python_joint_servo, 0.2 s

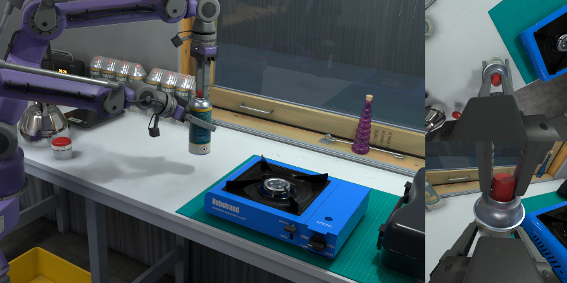R joints -66 48 105 -11 26 3, 322 613 957, 37 78 -50, 90 -43 0, 67. L joints 53 20 80 7 85 11, 316 600 1058, 0 0 -100, 90 -43 0, 23. Torso joints 263. Camera 1064 -556 1503, -48 78 -40, 84 53 4
right.servo_j([-1.144, 0.845, 1.832, -0.190, 0.462, 0.053])
right.gripper.move(0.067)
left.servo_j([0.920, 0.357, 1.397, 0.123, 1.478, 0.196])
left.gripper.move(0.023)
torso.move(0.263)

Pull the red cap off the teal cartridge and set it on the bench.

right.servo_j([-1.144, 0.843, 1.832, -0.191, 0.462, 0.054])
right.gripper.move(0.057)
left.servo_j([0.920, 0.353, 1.399, 0.123, 1.478, 0.196])
left.gripper.move(0.000)
